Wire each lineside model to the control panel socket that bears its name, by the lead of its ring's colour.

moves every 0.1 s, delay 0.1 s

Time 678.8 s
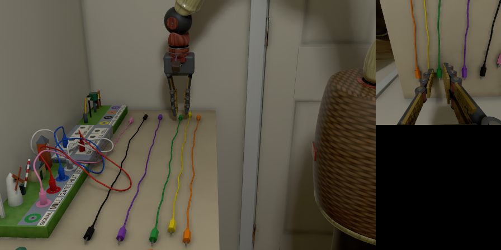C521 R489599538500600508400500506021e549451497

R500503499
R501503499
R501503499
R501504499
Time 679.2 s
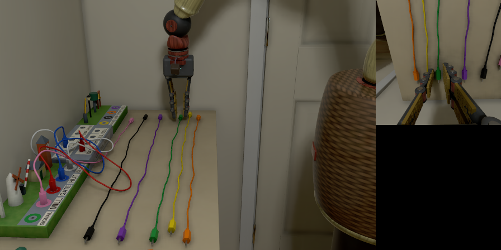C521 R488601537500600508400500506021e548452498

R501504499
R501503499
R501503499
R501503499
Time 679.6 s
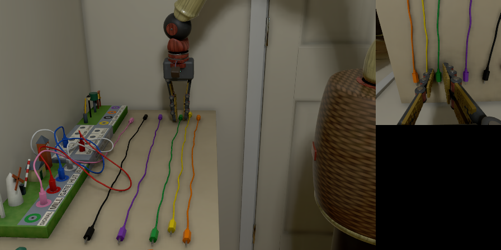C521 R488603537500600508400500506021e547454498

R501504499
R501504500
R500504500
R501498499
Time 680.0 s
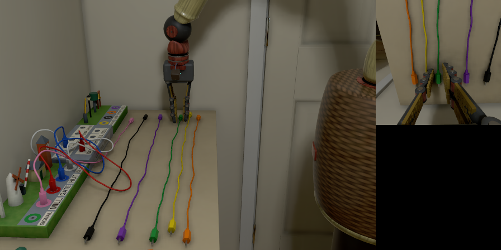C521 R488605537500600508400500506021e546455498

R502498499
hold
hold
hold
hold
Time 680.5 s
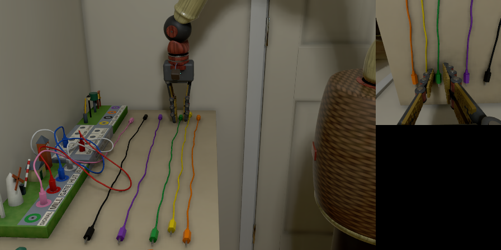C521 R488605537500600508400500506021e546455498

R501498500500500500479
hold
hold
hold
hold
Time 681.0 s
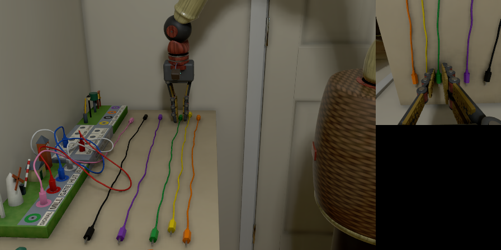C521 R488605537500600508400500506014e546455498

hold
hold
hold
R501491497
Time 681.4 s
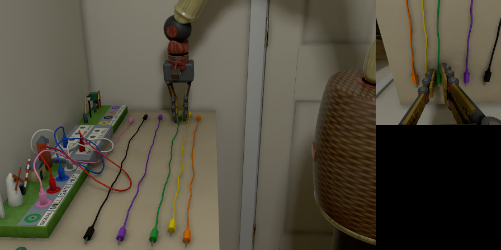C521 R488605537500600508400500506013e546455498

R500478494
R493463487498502500500
R483453477493506500500
R473453470487511501500
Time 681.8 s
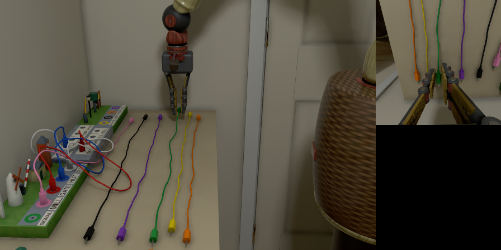C521 R487595534500600506400499508013e549450496

R468462470481516503500
R468474473478518504500
R471480477477519506500
R473483478477520508500
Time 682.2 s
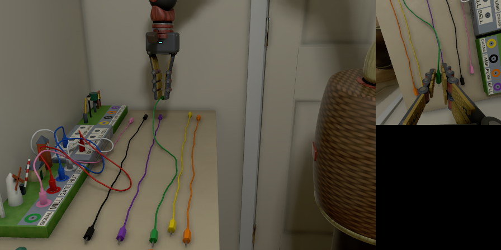C521 R474581523495598482404500529013e549445495

R475483477478520511500
R475485477479520512500
R475486476480520513500
R474488475480520514500
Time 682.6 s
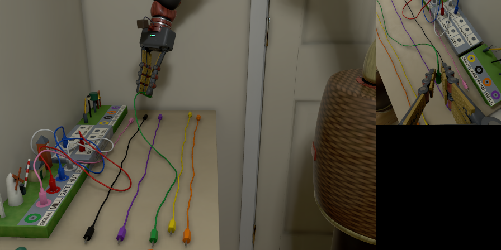C521 R463575514474587459416500554013e550447499

R473489474481520515500
R474490473483520516500
R474491472484520518500
R474492472486520519500
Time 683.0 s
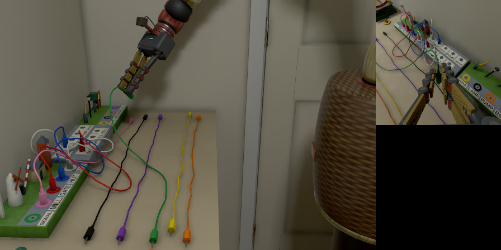C521 R452571504445567450433500574013e552449499

R474494472487520519500
R472495472488519520500
R470497472489519521500
R465502473491520522500
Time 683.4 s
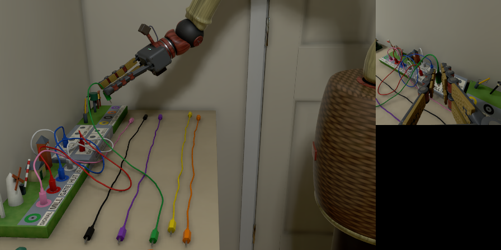C521 R441568492419541459455500589013e553455493

R457510474492520521500
R458523479495516517500
R467537486497511512500
R480541493499506507500
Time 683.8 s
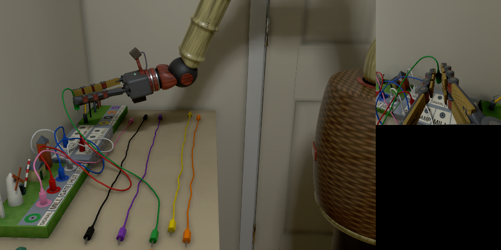C521 R424574483404515477476500597013e544472483

R491536498
R497522500
R501510500
hold
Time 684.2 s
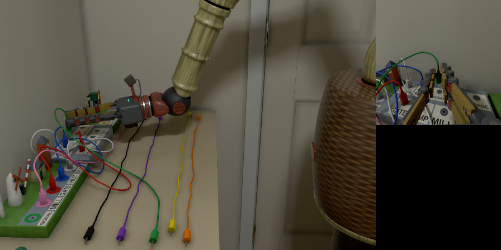C521 R419587482403510480480500598013e537488481

R502500500
hold
hold
hold
